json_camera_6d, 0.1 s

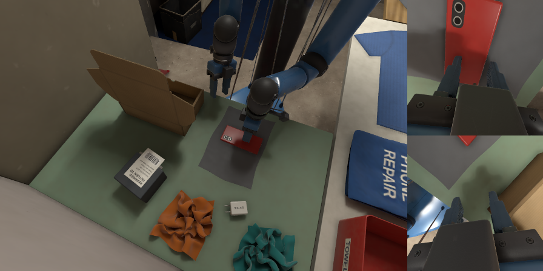R 59 -166 776, -4 73 68, -86 32 -40, 45. L 168 -8 756, 0 52 85, 41 -78 47, 44. Base. Camera 702, -2 -47 -88
{"right": {"position": [0.059, -0.166, 0.776], "rotation": [0.510, 0.604, -0.612, -0.859, 0.322, -0.398], "gripper": 0.045}, "left": {"position": [0.168, -0.008, 0.756], "rotation": [-0.911, -0.355, 0.213, 0.413, -0.778, 0.474], "gripper": 0.044}, "base": [0.000, 0.000, 0.000]}

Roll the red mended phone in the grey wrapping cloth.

{"right": {"position": [0.071, -0.156, 0.781], "rotation": [0.621, 0.576, -0.531, -0.783, 0.428, -0.452], "gripper": 0.045}, "left": {"position": [0.188, -0.015, 0.760], "rotation": [-0.910, -0.352, 0.218, 0.414, -0.769, 0.487], "gripper": 0.044}, "base": [0.000, 0.000, 0.000]}
